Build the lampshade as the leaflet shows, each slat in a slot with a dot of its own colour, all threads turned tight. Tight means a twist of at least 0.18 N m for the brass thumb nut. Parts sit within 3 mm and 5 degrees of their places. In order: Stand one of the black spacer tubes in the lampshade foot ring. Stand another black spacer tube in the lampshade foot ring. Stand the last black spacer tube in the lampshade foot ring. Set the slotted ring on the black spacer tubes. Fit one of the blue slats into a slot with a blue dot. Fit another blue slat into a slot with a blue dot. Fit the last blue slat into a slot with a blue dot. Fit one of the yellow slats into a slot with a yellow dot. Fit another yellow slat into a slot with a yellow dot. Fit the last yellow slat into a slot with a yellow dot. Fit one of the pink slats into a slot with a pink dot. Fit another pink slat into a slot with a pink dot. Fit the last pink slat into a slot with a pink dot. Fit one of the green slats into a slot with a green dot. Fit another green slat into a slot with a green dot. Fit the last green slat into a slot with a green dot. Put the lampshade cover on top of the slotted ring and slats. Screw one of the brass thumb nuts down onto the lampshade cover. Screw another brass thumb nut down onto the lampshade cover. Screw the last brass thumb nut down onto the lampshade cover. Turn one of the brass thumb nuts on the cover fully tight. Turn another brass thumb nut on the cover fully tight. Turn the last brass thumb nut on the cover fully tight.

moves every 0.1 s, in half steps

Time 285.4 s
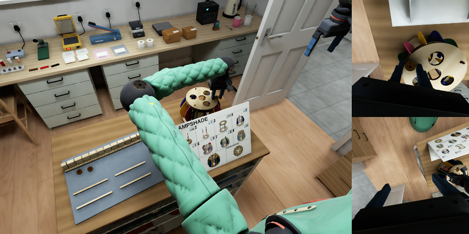C549 R649607438500600500405500469110e754573371 L561694458500600501403500476033e470614372

L498498496500386500500
L498496496500386500500e515498509
L498496496502386499500e515496509
L499496498502388499500
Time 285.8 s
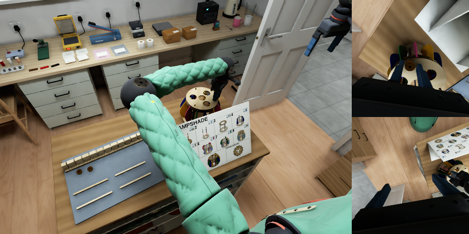C549 R649608438500600500405500469110e754573371 L561694458499600500450500413033e471612372

L499496498500384500500e514496507
L500496496499386498500
L500496496500388500500e514494507
L498498496500410500479
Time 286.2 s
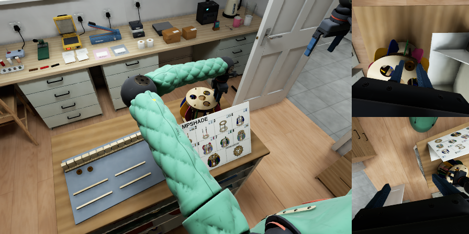C549 R649607438500600500405500469110e754573371 L561694458500600500527500404033e471609372

L499496498502448499500
hold
L498496496500498500500
L498496496500520500500
